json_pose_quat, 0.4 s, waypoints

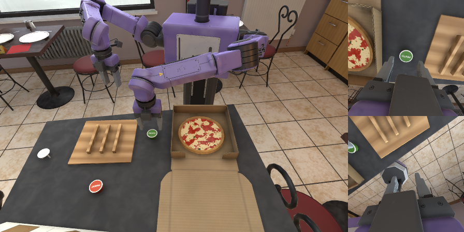R 398 -309 1011, 1 1 -100, -3 -100 -1, 48. L 513 -101 917, 0 0 -100, 25 -97 0, 64. Base. Camera 931 131 1455, -66 -21 -72, -28 96 -3
{"right": {"position": [0.398, -0.309, 1.011], "rotation": [0.003, -1.000, 0.015, -0.003], "gripper": 0.048}, "left": {"position": [0.513, -0.101, 0.917], "rotation": [0.000, 0.992, 0.123, -0.002], "gripper": 0.064}, "base": [0.000, 0.000, 0.000]}

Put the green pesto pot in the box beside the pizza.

{"right": {"position": [0.398, -0.310, 1.011], "rotation": [0.002, -1.000, 0.015, -0.003]}, "left": {"position": [0.515, -0.100, 0.874], "rotation": [0.001, 0.992, 0.124, -0.001]}}
